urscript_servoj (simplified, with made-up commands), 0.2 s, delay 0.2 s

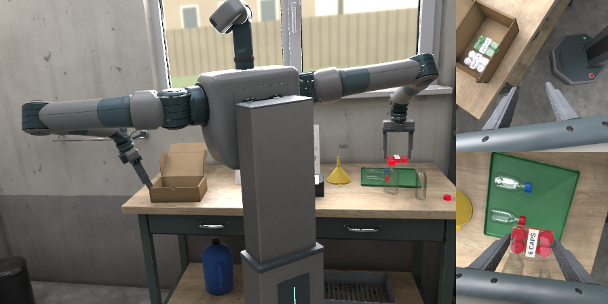R joints 74 114 -104 87 99 -62 11, 172 -822 136, 0 0 -100, -65 -76 0, 91. L joints 92 64 -112 121 92 -55 -34, 484 264 162, 1 -34 -94, -100 -3 0, 60. Torso joints 878. Base. Camera -1074 592 690, 88 -40 -26, -43 -90 -8
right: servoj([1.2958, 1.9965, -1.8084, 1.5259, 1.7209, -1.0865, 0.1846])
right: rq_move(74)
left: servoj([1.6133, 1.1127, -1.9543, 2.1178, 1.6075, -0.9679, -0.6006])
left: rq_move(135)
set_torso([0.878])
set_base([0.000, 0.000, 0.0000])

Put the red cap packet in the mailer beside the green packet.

right: servoj([1.2761, 1.9152, -1.6331, 1.7185, 1.6272, -1.2213, 0.3110])
right: rq_move(96)
left: servoj([1.6119, 1.1129, -1.9549, 2.1183, 1.6061, -0.9666, -0.6003])
set_torso([0.879])
set_base([0.000, 0.000, -0.0001])
